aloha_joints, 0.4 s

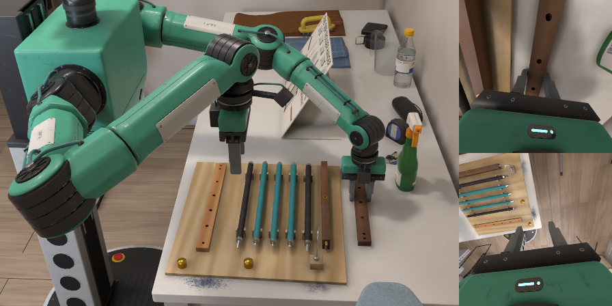R joints 120 69 -96 118 -70 104 -129, 456 -350 1136, 0 0 -100, 1 -100 0, 55. L joints 82 0 -113 42 102 -68 132, 739 10 764, 0 0 -100, 100 0 0, 35. Torso joints 611. Base. Camera 580 -1228 1757, -13 81 -57, 99 12 -5
[1.429, -0.007, -1.975, 0.740, 1.773, -1.189, 2.307, 0.31, 2.087, 1.201, -1.670, 2.063, -1.222, 1.812, -2.255, 0.50, 0.611, 0.000, 0.000, 0.000]

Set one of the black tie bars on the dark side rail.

[1.428, -0.008, -1.971, 0.733, 1.776, -1.191, 2.301, 0.40, 2.087, 1.201, -1.670, 2.063, -1.222, 1.811, -2.255, 0.50, 0.611, 0.000, 0.000, 0.000]
